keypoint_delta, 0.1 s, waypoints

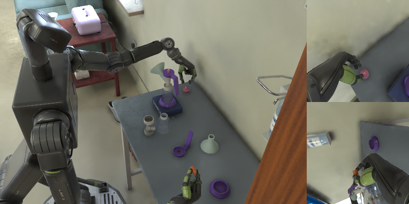R 147 955 661, 15 -50 85, 78 59 21, 5, tips 15 33 124, 16 60 125, 7 45 63, -10 43 56, -22 42 51. L 178 1035 1293, 1 93 -36, -100 0 -2, 22, tips 15 -28 125, 24 -65 125, 6 -65 125, -10 -40 66, -22 -39 60. Base. Camera 1095, 0 68 74, 100 0 0

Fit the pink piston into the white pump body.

R500500500504503502496497500t502516495i502484494m500499500r500499500l501500500 L500503498496500500505500501t500499499i500499500m500500501r500500500l501500500 B501500500
